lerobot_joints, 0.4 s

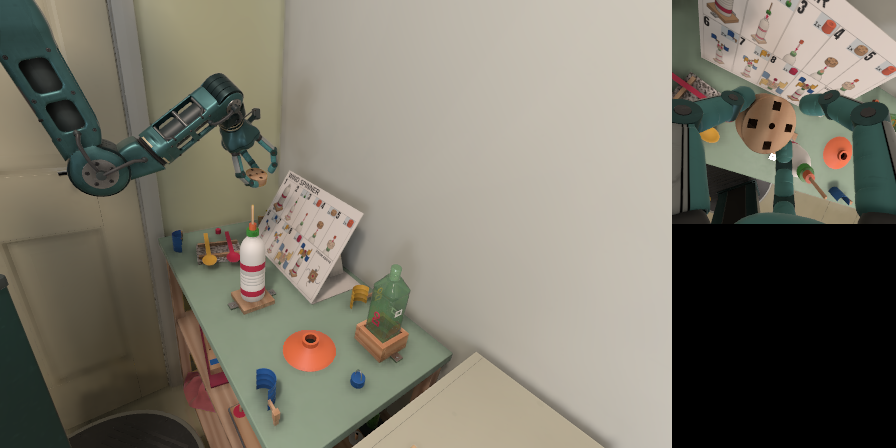R joints 40 9 119 41 -95 93, 462 -221 317, 42 -32 -85, -62 -78 -1, 53, tips 0 -39 152, 22 13 149, -35 20 152. Torso joints 836. Base. Camera -305 -602 587, 88 19 -43, 26 -96 11
{"j1.pos": 39.9, "j2.pos": 8.8, "j3.pos": 119.3, "j4.pos": 41.4, "j5.pos": -95.3, "j6.pos": 93.5, "grip.pos": 36, "thumb_x.pos": 0.0, "thumb_y.pos": -38.6, "thumb_z.pos": 152.3, "index_x.pos": 21.7, "index_y.pos": 12.5, "index_z.pos": 149.4, "middle_x.pos": -34.7, "middle_y.pos": 20.0, "middle_z.pos": 152.1, "t1.pos": 836.2, "forward.pos": 0.0, "left.pos": 0.0, "turn_left.pos": 0.0}

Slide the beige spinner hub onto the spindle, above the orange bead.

{"j1.pos": 46.4, "j2.pos": 5.6, "j3.pos": 133.2, "j4.pos": 32.7, "j5.pos": -106.4, "j6.pos": 94.7, "grip.pos": 26, "thumb_x.pos": 0.0, "thumb_y.pos": -29.1, "thumb_z.pos": 150.3, "index_x.pos": 22.0, "index_y.pos": 12.7, "index_z.pos": 148.6, "middle_x.pos": -22.1, "middle_y.pos": 14.0, "middle_z.pos": 149.1, "t1.pos": 836.3, "forward.pos": 0.0, "left.pos": 0.0, "turn_left.pos": 0.0}
